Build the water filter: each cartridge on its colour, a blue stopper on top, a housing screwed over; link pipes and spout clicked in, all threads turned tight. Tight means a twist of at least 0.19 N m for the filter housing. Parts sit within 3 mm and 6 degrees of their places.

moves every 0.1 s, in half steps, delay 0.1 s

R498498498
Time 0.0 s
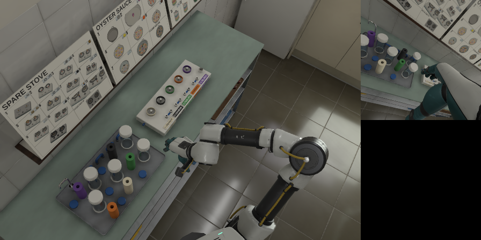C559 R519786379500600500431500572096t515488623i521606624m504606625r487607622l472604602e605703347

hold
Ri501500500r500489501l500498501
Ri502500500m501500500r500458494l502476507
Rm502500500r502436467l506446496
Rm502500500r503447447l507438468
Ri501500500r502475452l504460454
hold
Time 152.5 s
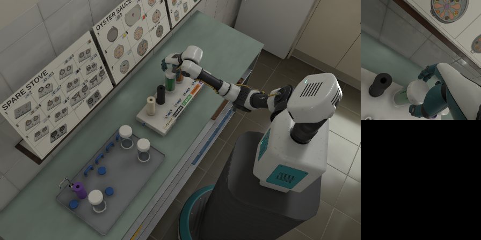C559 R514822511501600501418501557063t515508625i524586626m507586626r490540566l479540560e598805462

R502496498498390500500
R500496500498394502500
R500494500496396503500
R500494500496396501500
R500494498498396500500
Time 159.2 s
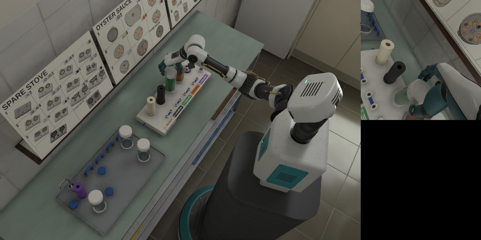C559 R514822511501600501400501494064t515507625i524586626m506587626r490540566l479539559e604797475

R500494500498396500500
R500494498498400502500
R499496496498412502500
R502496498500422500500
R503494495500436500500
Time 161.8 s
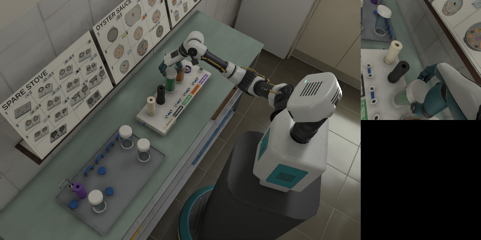C559 R514823511500600500400500492052t514513624i524579625m506580625r491541558l479540553e603794477

R501496496502608500500t504513498i499493499r499501499l500501499
R501496496502610500500
R501496496502610498500
R501496496502610498500r500501499l500501499
R499496496502612498500
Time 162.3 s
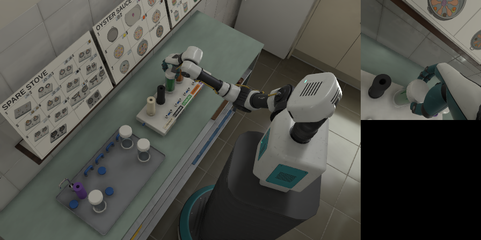C559 R514823511500600499433500574052t515513624i524580625m506580626r490542557l478541552e598805462

R501496496502610498500
R501496496500608498500
R499496496500610498500
R499496496499610496500
R499496496499610496500
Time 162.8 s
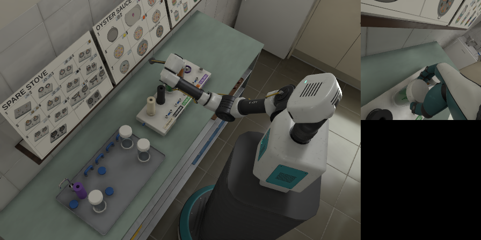C559 R514823511499600500520501598052t515513624i524580625m506580625r490542556l478542551e577803448

R501494496500584498500
R501494496500544498500
hold
hold
Rt502513499r500501500
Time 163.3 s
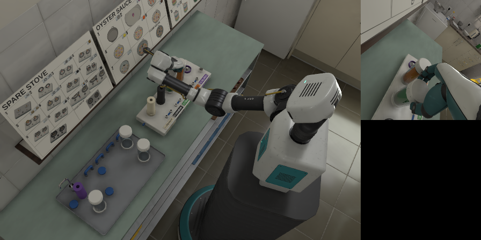C559 R514823511500600500562500578052t516513624i524580625m506580625r490542556l478542551e564792448

Rt501506500i500497500m500497500
Rt499500500i500501500m500501500r500499500
Rt500498500i500502500m500502500r500499500
Rt500496500i500504500m500504500
Rt500495500i500505500m500505500r500499502l500499502
Rr500499503l500499503
Rt499498500i500502500r500499508l501498506
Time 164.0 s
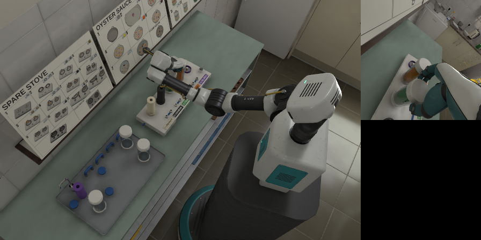C559 R514823511500600499562500578060t516509624i524584625m506584626r490542556l478542551e564792448

Rr500499506l500499504
R502496498500474500500
R502496498500434500500r500500502l500500502
R504498497500404500500r500500502
R504496497502394502500r500500502l501499503
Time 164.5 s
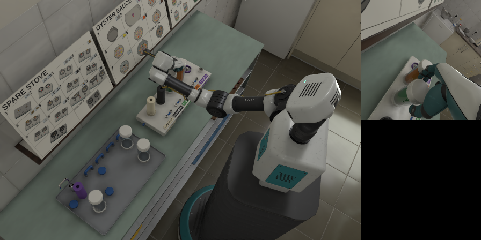C559 R513823511500600499546501589064t515507624i524586625m506586626r490540564l478540557e568796448

R501496496500392502500l500500501
R502496498500390500500l500500501
R502496498500390500500l500500501
R502496498500392502500
R501496496500392502500
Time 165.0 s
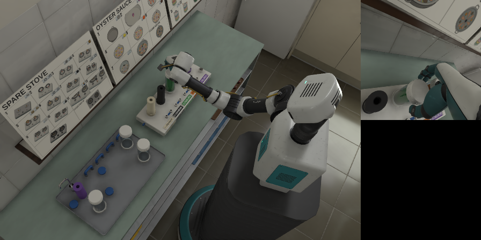C559 R514823511501600500457501590064t515507624i524586625m506586626r490540566l478540559e589807454

R501496496498392500500
R502496498498390500500
R500496498498392500500
R500498500498394502500
R500496500498394502500
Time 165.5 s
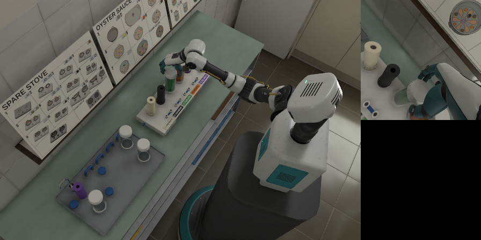C559 R514823511501600501402501520064t515507624i524586625m506586626r490540566l478539560e604799472

R502496500498396500500
R500494498498398500500
R500494498498404500500
R499494496498414500500
R501496496500424500500
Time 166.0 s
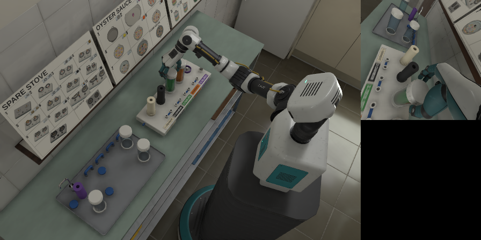C559 R514823511500600501423501437064t515507624i524586625m506586626r490540566l478539560e590787478

R501496496500438500500
R503494495500464500500
hold
hold
hold
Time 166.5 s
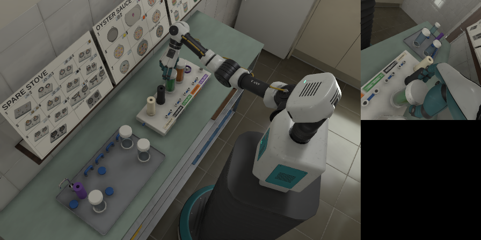C559 R513823511500600500456500410064t515507624i524586625m506586626r490540566l478539560e574776476

Rt500510500i500490500m500490500
Rt500512500i500488500m500488500
Rt500512500i500488500m500488500
Rt500501500i499500500m500501499
Rt501507500i499499500m500500499r500500499l501500498
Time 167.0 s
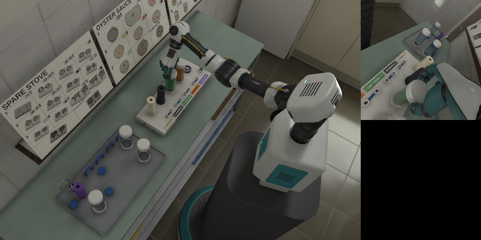C559 R513823511500600500455500411052t515512625i525579626m506579626r490540566l478539560e574776476

Rt501513498i499497499m500498498r500500497
R502496498500510500500t501514498i499495499m500495498l501500497
R502496498500534500500t501514498i499492499m500493499r500500497
R501496496502558500500r500500497l501500497
R503496495502572500500r500500497
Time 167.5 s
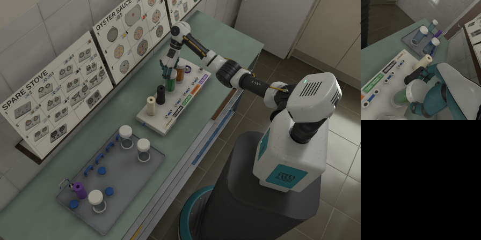C559 R514823511500600500447500415052t515513624i524580625m506580625r490540563l479539557e578779476

R503496495500586500500r500500497l500500498
R501496496498596500500r500500497l500500498
R501496496500602502500
R501496496500604502500r499501498l500501498
R501496496502606500500
